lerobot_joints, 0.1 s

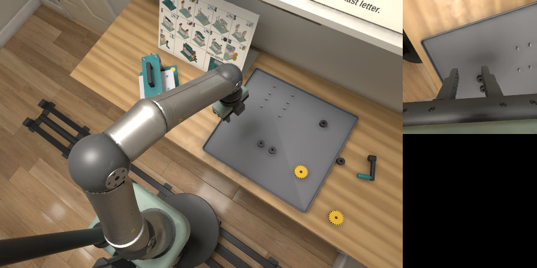R joints -15 21 -21 104 6 57 -86, 521 -35 172, -1 -5 -100, 98 -22 0, 38. Torso joints 468. Base. Camera 266 -207 958, 17 27 -95, 54 -83 -14
{"j1.pos": -14.5, "j2.pos": 20.9, "j3.pos": -21.4, "j4.pos": 103.9, "j5.pos": 5.6, "j6.pos": 57.0, "j7.pos": -86.2, "grip.pos": 34, "t1.pos": 468.2, "forward.pos": 0.0, "left.pos": 0.0, "turn_left.pos": 0.0}

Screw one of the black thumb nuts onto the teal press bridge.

{"j1.pos": -8.6, "j2.pos": 24.5, "j3.pos": -22.1, "j4.pos": 105.1, "j5.pos": 9.2, "j6.pos": 52.4, "j7.pos": -99.8, "grip.pos": 34, "t1.pos": 468.4, "forward.pos": 0.0, "left.pos": 0.1, "turn_left.pos": 0.0}
